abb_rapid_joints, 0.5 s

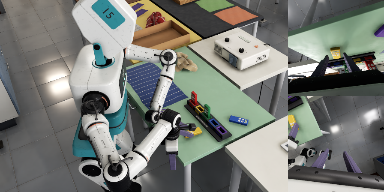R joints 80 68 -78 126 -91 95 -122, 362 -279 913, 0 0 -100, 0 -100 0, 62. L joints 86 -8 -127 101 48 -92 -35, 441 20 776, 66 28 -70, -38 92 0, 62. Torso joints 340. Base. Camera 384 -1109 1999, -10 75 -65, 99 6 -9
T_ROB_R: MoveAbsJ [80.4,67.9,-77.7,125.9,-91.0,94.7,-122.5], vmax, fine, tool0;
T_ROB_R: g_MoveTo 62.3;
T_ROB_L: MoveAbsJ [85.7,-8.5,-126.9,100.6,47.8,-92.3,-34.5], vmax, fine, tool0;
T_ROB_L: g_MoveTo 62.0;
Set_torso [340.5];
Set_base [0.0,0.0,0.0];

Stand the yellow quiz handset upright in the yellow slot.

T_ROB_R: MoveAbsJ [80.5,67.9,-77.6,125.9,-90.8,94.8,-122.5], vmax, fine, tool0;
T_ROB_L: MoveAbsJ [83.2,-8.3,-128.0,99.1,45.3,-91.5,-34.8], vmax, fine, tool0;
T_ROB_L: g_MoveTo 50.9;
Set_torso [339.0];
Set_base [0.1,0.0,0.0];
